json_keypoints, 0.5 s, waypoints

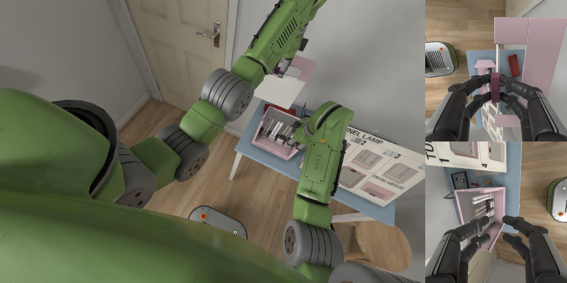R 532 -144 305, 36 1 -93, -93 12 -35, 22, tips 18 -19 146, 18 19 146, -18 19 147, -18 -19 147. L 672 19 468, 17 -2 -99, 98 -13 17, 8, tips 18 11 146, 18 -14 146, -18 -13 146, -18 12 146. Base. Head 24 62. Camera 93 26 888, 43 19 -88, 41 -91 0
{"right": {"points": [489.2, -144.7, 416.8, 551.3, -146.0, 312.1, 512.6, -141.1, 297.3], "thumb": [18.4, -18.8, 146.3], "index": [18.4, 18.9, 146.2], "middle": [-18.4, 19.0, 146.7], "ring": [-18.4, -19.0, 146.7]}, "left": {"points": [652.1, 21.7, 586.2, 686.3, 17.0, 470.4, 658.6, 20.6, 465.5], "thumb": [18.5, 10.7, 146.3], "index": [18.4, -13.6, 145.9], "middle": [-18.4, -12.9, 145.8], "ring": [-18.4, 11.6, 145.7]}, "base": [0.0, 0.0, 0.000], "head": [0.424, 1.081]}

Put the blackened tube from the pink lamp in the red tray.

{"right": {"points": [578.5, -103.5, 383.8, 647.5, -111.6, 283.7, 610.0, -106.7, 266.1], "thumb": [18.4, -19.5, 146.7], "index": [18.4, 19.1, 146.3], "middle": [-18.4, 19.2, 146.3], "ring": [-18.4, -19.2, 146.3]}, "left": {"points": [692.2, 109.3, 583.8, 734.6, 104.5, 471.2, 715.6, 106.9, 465.7], "thumb": [18.4, -14.3, 132.6], "index": [18.4, 20.4, 125.9], "middle": [-18.4, 21.9, 125.4], "ring": [-18.4, -21.4, 125.2]}, "base": [-0.1, -0.1, 0.000]}
